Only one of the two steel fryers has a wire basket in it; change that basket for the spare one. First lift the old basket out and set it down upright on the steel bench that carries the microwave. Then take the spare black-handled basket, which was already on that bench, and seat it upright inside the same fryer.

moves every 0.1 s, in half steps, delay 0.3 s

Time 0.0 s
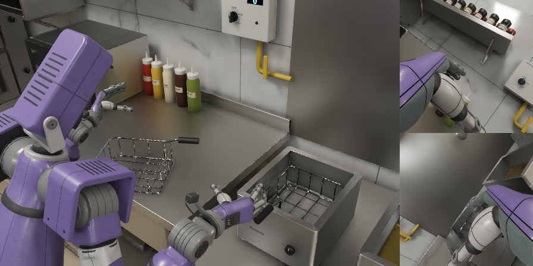C532 R512664446506516598600505493096t515488623i521606624m504606625r487607622e442715378 L422661575593505535530540413096t515512623i521394624m504394625r487393622e337724514

hold
R500494500 L500494500e514502490
R499480498e498478492 L499478498e534498473
R499464498502500499500e495462489 L499460498502500499500e546484464
R499450498501500498500e499452490 L498446499e548470465
R498440499501500498500e507446490 L498440499501500498500e548462471
R498446499e506452492 L499446498e536458475
R499456498e501458496 L499454498e526458476
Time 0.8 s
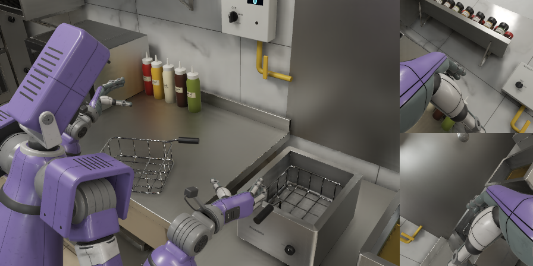C532 R511657446506515599600504493096t515488623i521606624m504606625r487607622e443708376 L421653575594505535530541414096t515512623i521394624m504394625r487393622e346720508

R500460500e498460499 L498460501e520456475
R500458500500500500500e500460500 L500458500e519454473
R500460500e500460500 L500462500e519454472
R500466500e499462498 L500466500e520454469
R502476501499500502500e496468501 L503480503499500502500e516456464
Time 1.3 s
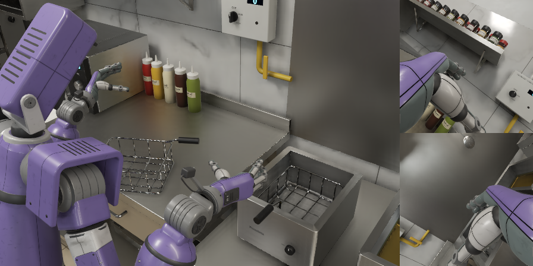C532 R511644445506515599600503493096t515488623i521606624m504606625r487607622e444698375 L421640574594503535531541414096t515512623i521394624m504394625r487393622e353711503

R503492503497500503500e494476502 L504498505497500503500e512466463
R504506505 L504512505e510488476
hold
hold
R498492499500500500500
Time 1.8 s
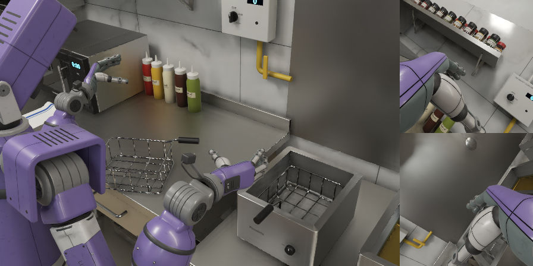C532 R512638446506516599600504493096t515488623i521606624m504606625r487607622e443689375 L422635575594505535530540413096t515512623i521394624m504394625r487393622e358699493

R499498498 L499496498
Rt505503501i500503499
Rt534524502i501513494m500508499r500503499
Rt557554489i503522488m500522494r499512496
Rt552579468i505531477m500535486r497524488
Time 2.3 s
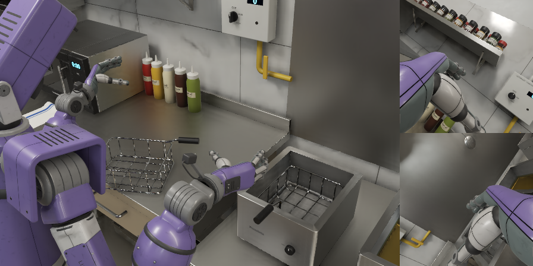C532 R512639446506517598600505493096t516489623i521606624m504606625r487607622e443689375 L422636575594505535530540413096t515512623i521394624m504394625r487393622e358699493

Rt514587454i504523481m500531484r496527484
Rt484564462m501520487r497519487
Rt477534481i501506493m501512489r498510492
Rt488510495i501503497m500506494
Ri499486507m500493505r500498501
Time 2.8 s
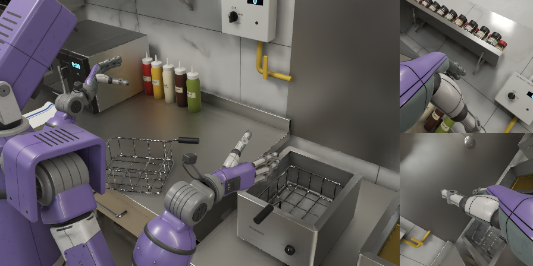C532 R512639446506517598600505493035t571591581i526637604m504647609r484637606e443689375 L422636575594505535530540413096t515512623i521394624m504394625r487393622e358699493

Rt500499502i498462511m500467516r501480510
Rt504496503i497450503m500445512r503457511
Rt504495503i498463494m500451500r503449500
Rt503497502m500470494r502462492
Rt502499500i500494496
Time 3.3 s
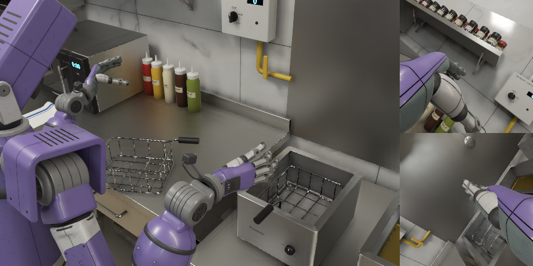C532 R512639446506517598600505493003t560601577i524610614m504628617r484626611e443689375 L422636575594505535530540413096t515512623i521394624m504394625r487393622e358699493

Rt502499500i500497498m500494497
Rt502498501
R502502501t501498501i500488493m500486492r501489493
R507510502496500501500i500493495m500492495r501493495
R515522502492498502500t499500500i500494496m500493496r500494496
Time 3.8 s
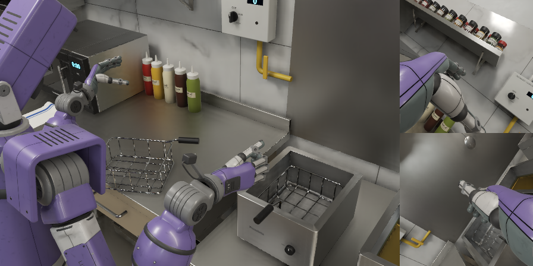C532 R512639446506516598600505493000t565596579i523581605m505585612r487579606e443689375 L422635575594505535530540413096t515512623i521394624m504394625r487393622e358699493

R524536503488498503500t496502499i500495497m500495497r500495497
R533550505485498506500t495502499m500494496
R543564504481496508500t495502499i500495497m500495497r500495497
R549574504478496509500t503499501i500498500m500498500r500498500
R554578507476496509500t505498501
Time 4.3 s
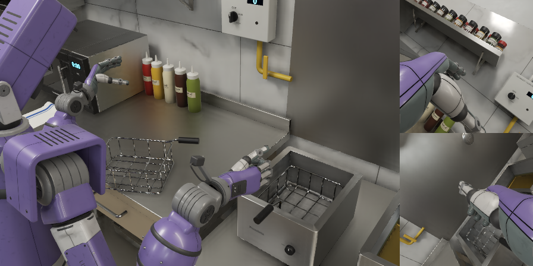C532 R516645447504523597600507494000t562597579i523570598m505573604r487568599e444688374 L422635575594505535530540413096t515512623i521394624m504394625r487393622e358699493

R555580509476496509500
R554580507476496509500
R554580507474498510500
R550576506476498509500
R545570505479496506500
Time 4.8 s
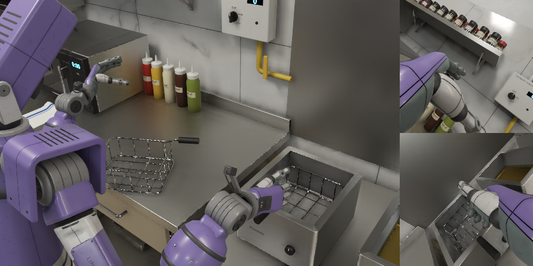C532 R529667448497543590599514497000t564596580i523567598m505570604r487565598e450683372 L422635575594505535530540413096t515512623i521394624m504394625r487393622e358699493

R539556505483498505500
R528538504487500504500
R517526501490500503500
R509514502
R504504501498500501500
